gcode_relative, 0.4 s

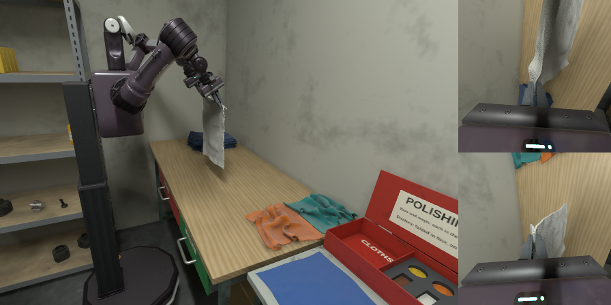R 490 -136 1266, 52 0 -85, -85 -1 -52, 5. L 489 94 1289, 53 1 -85, -85 -1 -53, 4. Base. Camera -4 -1195 1441, 43 83 -34, 89 -45 3

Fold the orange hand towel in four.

T1 G91 G1 X9.8 Y3.5 Z-1.7 A0.0 B0.0 C0.0 S0.0
T2 G91 G1 X10.8 Y4.3 Z-1.4 A0.0 B0.0 C0.0 S1.6
